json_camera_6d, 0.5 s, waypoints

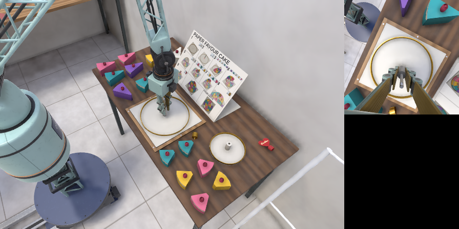R -38 -32 1146, 0 60 80, 60 -64 48, 23. Base. Camera 971, 0 -60 -80
{"arm": {"position": [-0.038, -0.032, 1.146], "rotation": [-0.796, -0.487, 0.359, 0.605, -0.638, 0.476], "gripper": 0.023}, "base": [0.000, 0.000, 0.000]}

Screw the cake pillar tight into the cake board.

{"arm": {"position": [-0.038, -0.032, 1.146], "rotation": [-0.094, -0.801, 0.592, 0.996, -0.074, 0.058], "gripper": 0.000}, "base": [0.000, 0.000, 0.000]}
